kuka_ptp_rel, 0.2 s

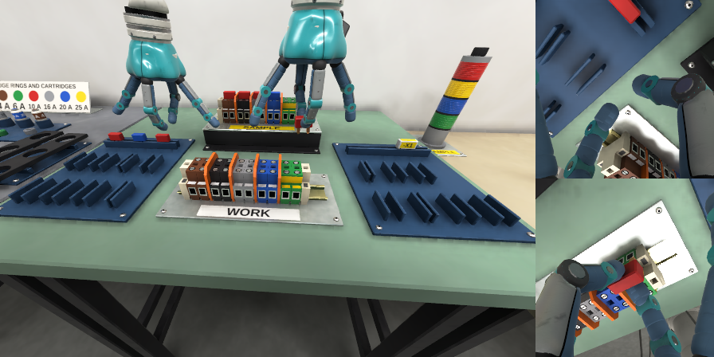R joints 102 23 -94 79 -74 73 57, 468 -5 106, 1 0 -100, -97 -26 -1, 6, tips 0 -10 122, 76 0 122, 0 10 122, -76 0 122. L joints 82 53 -82 91 -90 85 58, 500 248 78, -2 11 -99, 100 6 -1, 20, tips 0 17 123, 92 0 112, 0 -16 122, -92 0 112. Torso joints 455. Base. Head 7 36. Camera 163 11 208, 80 10 -59, 13 -99 0

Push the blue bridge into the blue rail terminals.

R: PTP_REL {A1 1.54, A2 -4.63, A3 0.59, A4 0.35, A5 0.08, A6 -0.58, A7 6.36}
R: GRIP(0.0)
L: PTP_REL {A1 -2.57, A2 4.25, A3 0.86, A4 -3.00, A5 0.50, A6 -2.54, A7 -7.62}
L: GRIP(22.0)
L: SET_ring({ring_x -0.9, ring_y 0.0, ring_z -0.9})
